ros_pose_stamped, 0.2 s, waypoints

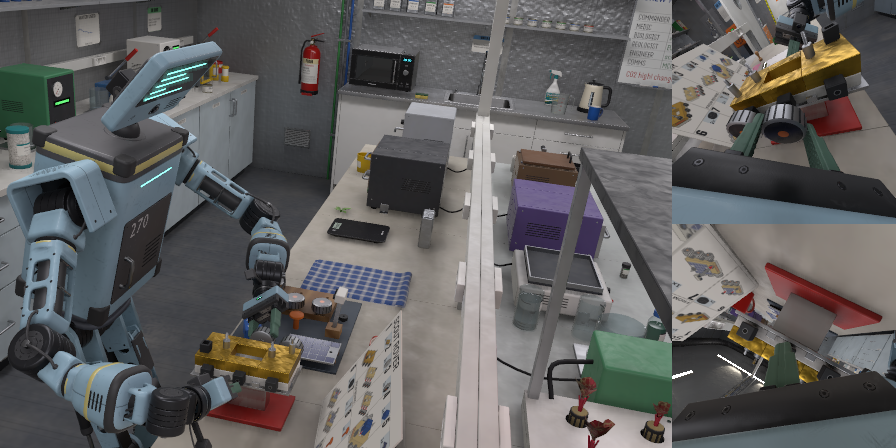R 478 -395 114, 28 90 -32, -76 0 -65, 0. L 476 -189 118, 25 -91 -33, -77 2 -64, 54. Base. Camera 846 -1487 953, -16 92 -37, 98 20 9
right_pose: {position: {x: 0.4778, y: -0.3949, z: 0.1143}, orientation: {x: -0.690, y: 0.430, z: 0.150, w: 0.562}}
right_gripper: {position: 0.0000}
left_pose: {position: {x: 0.4765, y: -0.1889, z: 0.1180}, orientation: {x: 0.428, y: -0.694, z: 0.556, w: 0.160}}
left_gripper: {position: 0.0542}
base: {forward: 0.0000, left: 0.0000, turn_left: 0.000}

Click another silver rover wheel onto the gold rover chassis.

right_pose: {position: {x: 0.4780, y: -0.3885, z: 0.1142}, orientation: {x: -0.688, y: 0.432, z: 0.154, w: 0.562}}
left_pose: {position: {x: 0.4758, y: -0.1975, z: 0.1180}, orientation: {x: 0.429, y: -0.694, z: 0.556, w: 0.160}}
left_gripper: {position: 0.0440}
